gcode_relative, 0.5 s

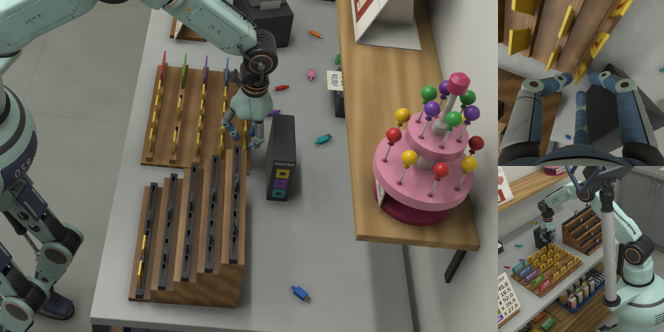R 533 208 912, 0 0 -100, 96 29 0, 30, tips 0 -23 146, 19 11 146, -20 12 147. Base. Camera 804 -989 2132, -14 67 -73, 94 32 11

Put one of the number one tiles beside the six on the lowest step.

G91 G1 X-0.1 Y0.6 Z-10.2 A0.0 B0.0 C0.0 S21.1
M100 (thumb) 0.0 4.3 -0.1
M100 (index) -4.3 -2.1 -0.1
M100 (middle) 4.6 -3.1 -0.3
